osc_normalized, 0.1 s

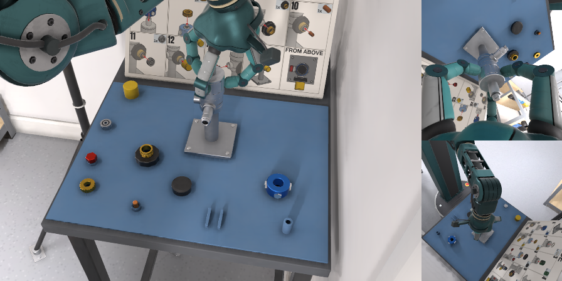R 553 -223 136, -10 22 -97, -37 90 25, 40, tips 0 -31 137, 22 13 136, -25 14 136. Base. Camera 14 -358 613, 65 16 -74, 23 -97 -1

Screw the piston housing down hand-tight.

[0.003, 0.001, -0.001, -0.001, -0.002, -0.288, 0.67, 0.000, 0.000, 0.000, 0.000, 0.000, 0.000, 0.000, 0.000, 0.000, 0.000, 0.000, 0.000]
